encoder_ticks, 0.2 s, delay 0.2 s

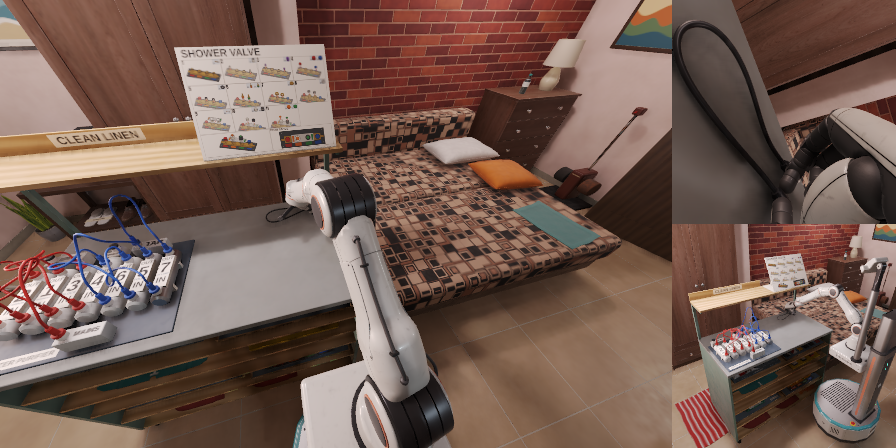R joints -9 42 83 -75 20 39, 862 41 866, 24 -44 -87, 95 31 10, 0, tips 24 50 155, 26 80 157, 9 63 93, -14 59 83, -31 58 75. Torso joints 470. Base. Head -15 43. Camera 22 135 1542, 71 -19 -68, -26 -97 0
1951,2530,2989,1197,2270,2489,0,24,50,155,26,80,157,9,63,93,-14,59,83,-31,58,75,470,0,0,2048,1877,2537

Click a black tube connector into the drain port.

1929,2483,3038,1161,2339,2530,1,26,64,149,28,68,151,9,63,93,-14,60,83,-31,58,75,470,0,0,2048,1878,2537
